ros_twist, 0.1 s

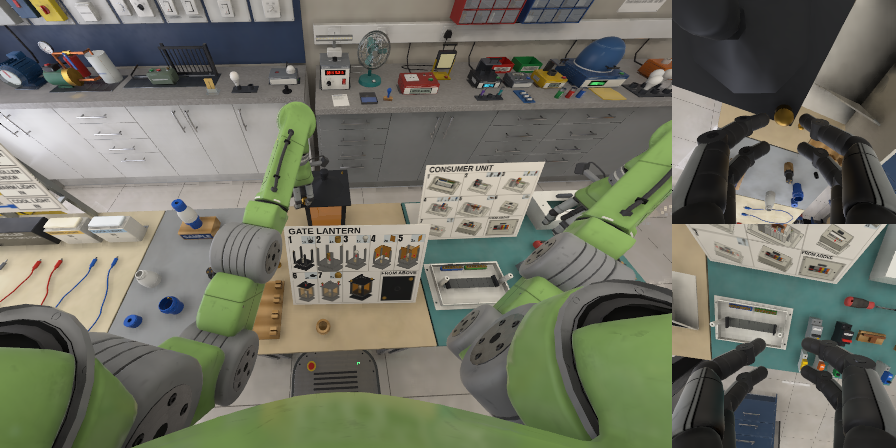R 402 -607 312, 0 0 -100, 19 -98 0, 39, tips 18 -27 147, 18 28 146, -18 28 146, -18 -28 146. L 571 91 254, -4 10 -99, -93 -36 0, 33, tips 19 24 147, 18 -24 147, -18 -24 146, -18 24 146. Base. Head -2 56. Camera 105 -6 798, 55 -2 -83, -4 -100 0

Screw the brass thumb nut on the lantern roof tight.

right_twist: {linear: {x: 0.000, y: 0.000, z: 0.000}, angular: {x: 0.00, y: 0.00, z: 0.00}}
right_gripper: {position: 0.039}
right_thumb: {thumb_x: 0.000, thumb_y: 0.000, thumb_z: 0.000}
right_index: {index_x: 0.000, index_y: 0.000, index_z: 0.000}
right_middle: {middle_x: 0.000, middle_y: 0.000, middle_z: 0.000}
right_ring: {ring_x: 0.000, ring_y: 0.000, ring_z: 0.000}
left_twist: {linear: {x: -0.025, y: -0.024, z: -0.023}, angular: {x: 0.02, y: -0.01, z: 2.11}}
left_gripper: {position: 0.032}
left_thumb: {thumb_x: 0.000, thumb_y: 0.000, thumb_z: 0.000}
left_index: {index_x: 0.000, index_y: 0.000, index_z: 0.000}
left_middle: {middle_x: 0.000, middle_y: 0.000, middle_z: 0.000}
left_ring: {ring_x: 0.000, ring_y: 0.000, ring_z: 0.000}
cmd_vel: {linear: {x: 0.000, y: 0.000}, angular: {z: 0.00}}
head: {pan: 0.00, tilt: 0.00}
